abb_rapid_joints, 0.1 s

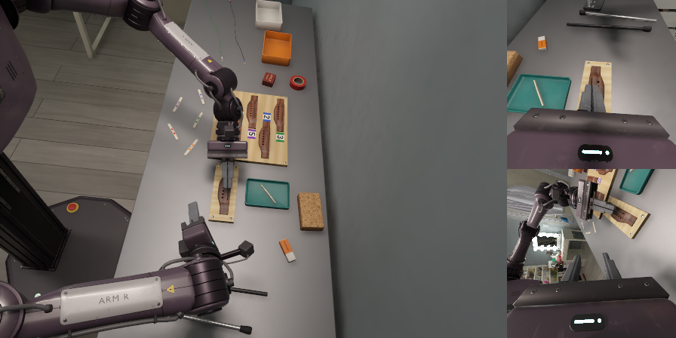R joints 72 41 -85 62 -69 58 -97, 525 -121 949, -24 88 -40, 36 -30 -88, 40. L joints 64 34 -88 67 -37 27 -145, 587 37 842, 10 -79 -61, -99 -6 -9, 2. Torso joints 744. Camera 594 -471 1675, 6 56 -82, 99 5 11
T_ROB_R: MoveAbsJ [72.3,40.7,-85.5,62.4,-68.8,57.6,-96.5], vmax, fine, tool0;
T_ROB_R: g_MoveTo 39.8;
T_ROB_L: MoveAbsJ [64.2,33.7,-87.8,66.9,-36.7,27.3,-145.1], vmax, fine, tool0;
T_ROB_L: g_MoveTo 2.0;
Set_torso [743.7];

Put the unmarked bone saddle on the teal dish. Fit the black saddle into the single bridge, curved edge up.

T_ROB_L: MoveAbsJ [65.1,32.0,-88.2,64.2,-39.3,29.0,-143.1], vmax, fine, tool0;
T_ROB_L: g_MoveTo 0.0;
